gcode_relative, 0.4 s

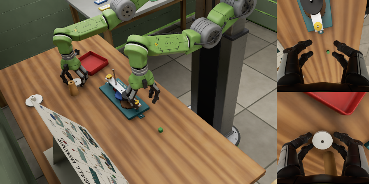R 593 -252 865, 0 0 -100, -64 77 0, 57, tips 19 -37 146, 18 37 147, -18 35 146, -18 -37 147. L 471 170 965, 0 0 -100, -97 24 0, 57, tips 18 36 147, 18 -37 147, -18 -36 147, -18 36 147. Base. Camera 907 908 1780, -37 -65 -67, -82 57 -10

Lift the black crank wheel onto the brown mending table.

T1 M100 (middle) 0.0 1.0 1.3
T2 G91 G1 X1.4 Y-67.7 Z0.0 A0.0 B-0.1 C-43.5 S57.1
